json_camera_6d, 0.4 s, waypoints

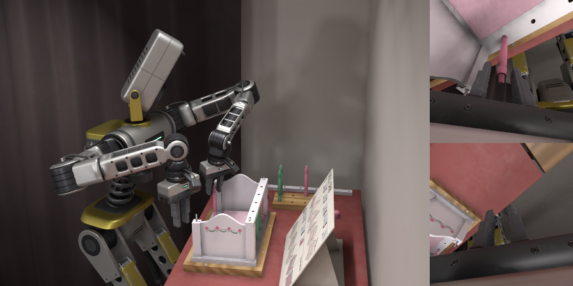R -90 207 1473, 4 94 33, -68 27 -68, 21. L -4 169 1979, -9 86 51, -84 21 -50, 32. Base. Camera 951, -3 -95 -32
{"right": {"position": [-0.090, 0.207, 1.473], "rotation": [0.731, 0.201, -0.652, -0.681, 0.269, -0.681], "gripper": 0.021}, "left": {"position": [-0.004, 0.169, 1.979], "rotation": [0.533, 0.471, -0.703, -0.841, 0.205, -0.500], "gripper": 0.032}, "base": [0.000, 0.000, 0.000]}

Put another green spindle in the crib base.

{"right": {"position": [-0.090, 0.207, 1.473], "rotation": [0.731, 0.201, -0.652, -0.681, 0.269, -0.681], "gripper": 0.021}, "left": {"position": [0.037, 0.091, 1.991], "rotation": [0.504, 0.445, -0.740, -0.860, 0.187, -0.474], "gripper": 0.032}, "base": [0.000, 0.000, 0.000]}
